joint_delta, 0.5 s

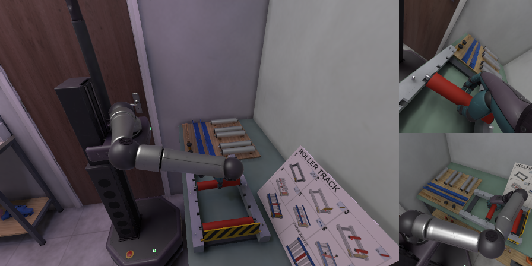R joints 76 86 75 71 -41 85 -104, 466 -254 92, -1 6 -100, -1 100 6, 31, tips 14 23 124, 23 69 125, 5 69 125, -10 43 56, -22 42 51. Torso joints 734. Base. Camera 325 -833 745, 9 83 -55, 99 -13 -3

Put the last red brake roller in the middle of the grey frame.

R499508489500494488500485t505544480i498478492m500479491r500500500l500500500 B500500500
